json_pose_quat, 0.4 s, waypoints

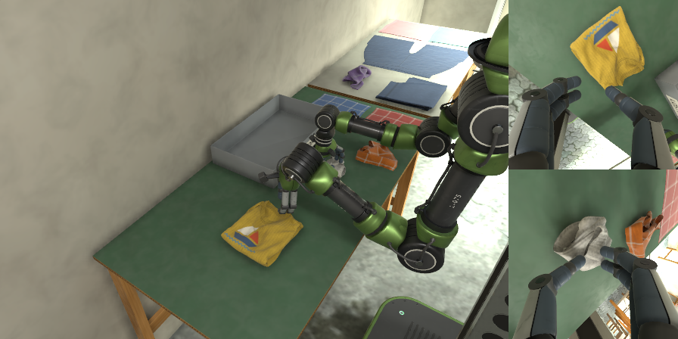R 551 -188 62, -17 -52 -84, -26 -80 55, 21, tips 0 -20 145, 12 18 147, -12 18 147. L 504 252 222, 17 0 -99, 70 -71 12, 35, tips 0 27 146, 12 -26 146, -12 -25 147. Base. Camera 53 947 1004, 49 -61 -62, -80 -59 -4
{"right": {"position": [0.551, -0.188, 0.062], "rotation": [0.281, 0.947, -0.148, -0.045], "gripper": 0.021, "thumb": [0.000, -0.020, 0.145], "index": [0.012, 0.018, 0.147], "middle": [-0.012, 0.018, 0.147]}, "left": {"position": [0.504, 0.252, 0.222], "rotation": [0.032, 0.920, 0.382, 0.078], "gripper": 0.035, "thumb": [0.000, 0.027, 0.146], "index": [0.012, -0.026, 0.146], "middle": [-0.012, -0.025, 0.147]}, "base": [0.000, 0.000, 0.000]}

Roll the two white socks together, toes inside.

{"right": {"position": [0.549, -0.197, 0.059], "gripper": 0.008, "thumb": [0.000, -0.014, 0.145], "index": [0.012, 0.010, 0.147], "middle": [-0.012, 0.010, 0.147]}, "left": {"thumb": [0.000, 0.026, 0.145], "index": [0.012, -0.025, 0.147]}}
